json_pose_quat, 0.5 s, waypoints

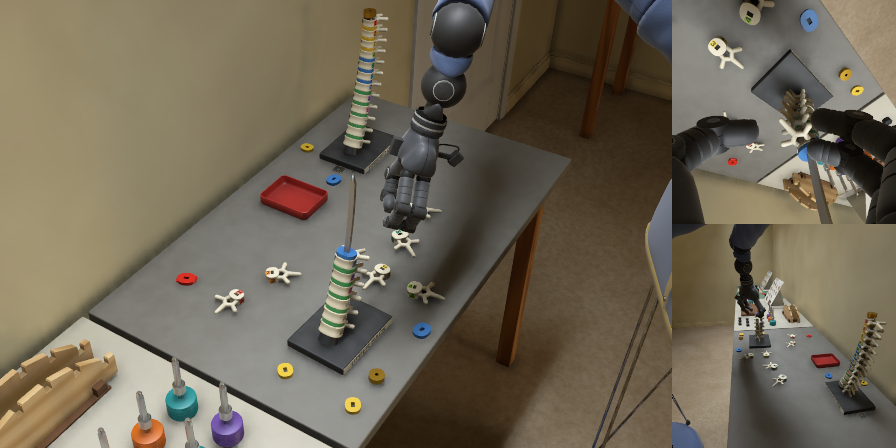R 625 -131 225, 29 23 -93, -24 96 16, 44, tips 0 -34 158, 15 32 160, -15 33 160. Base. Camera 597 1093 1183, 8 -78 -62, -99 -11 0
{"arm": {"position": [0.625, -0.131, 0.225], "rotation": [0.157, -0.104, 0.977, 0.101], "gripper": 0.044, "thumb": [0.000, -0.034, 0.158], "index": [0.015, 0.032, 0.160], "middle": [-0.015, 0.033, 0.160]}, "base": [0.000, 0.000, 0.000]}

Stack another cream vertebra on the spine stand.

{"arm": {"position": [0.597, -0.306, 0.125], "rotation": [0.132, -0.087, 0.985, 0.072], "thumb": [0.000, -0.034, 0.159], "index": [0.015, 0.033, 0.160]}}
